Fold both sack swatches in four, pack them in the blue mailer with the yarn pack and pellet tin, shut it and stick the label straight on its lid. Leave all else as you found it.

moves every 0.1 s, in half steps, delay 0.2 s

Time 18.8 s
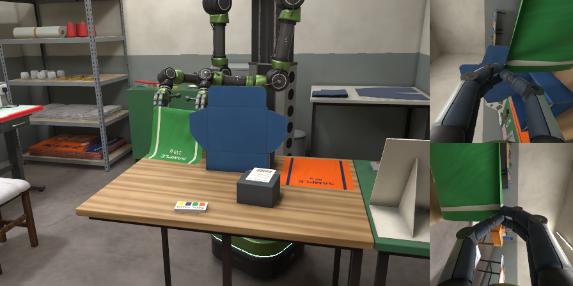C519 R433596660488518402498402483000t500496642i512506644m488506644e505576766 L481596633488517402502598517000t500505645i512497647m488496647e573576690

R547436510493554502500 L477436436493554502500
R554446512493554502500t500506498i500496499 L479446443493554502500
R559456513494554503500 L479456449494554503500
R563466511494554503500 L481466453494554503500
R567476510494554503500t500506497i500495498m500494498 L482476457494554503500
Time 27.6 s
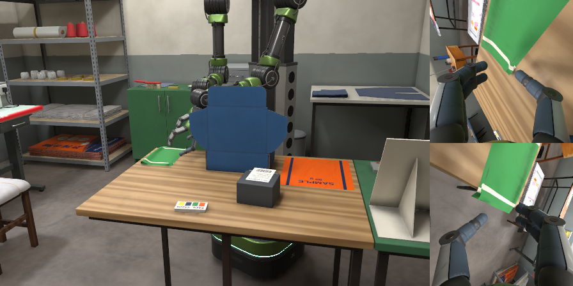C519 R457634674443575467432434468048t500467645i512532647m488532647e504576769 L457635622429567478565574517047t500533646i512468647m488468647e558571675

R453502555480422501500 L527492625499474513500
R458506549479422505500 L530490625501474511500
R462508544478422510500 L530490625501476511500
R464512540479422514500 L530492625502476510500
R466516534480424517500 L529496626502478510500
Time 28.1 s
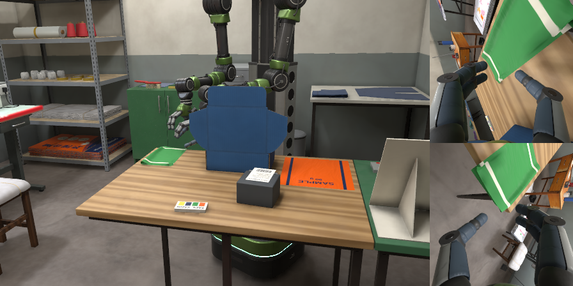C519 R448634683467570437452430447048t500467645i512532647m488532647e512575776 L461633643430562465557578526047t500533646i512468647m488468647e570575685

R467520524480424519500 L524504622499478510500
R468520511478426521500 L518514614496480510500
R470518500480432519500 L509524600492482512500
R474514487480440517500 L504530585492486512500
R481510480484452512500 L499530567492492512500
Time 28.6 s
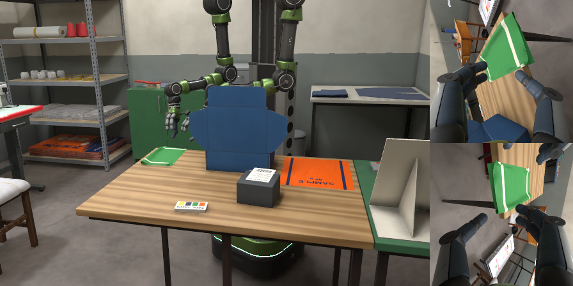C519 R441637688500557418492418444048t500467645i512532647m488532647e511576770 L466634668432556453546583533047t500533646i512468647m488468647e581576690

R486506477488464510500 L497526548493496510500
R492502482492478506500 L497518530496498507500
hold
hold
R501498499500498500500
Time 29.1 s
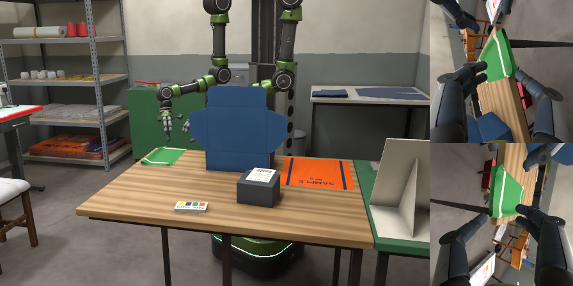C519 R438639684517550415509413451048t500467645i512532647m488532647e504576765 L465639677431550448540586531047t500533646i512468647m488468647e580576691

hold
hold
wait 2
R503500500 L503498500
R504500498 L503498497
hold
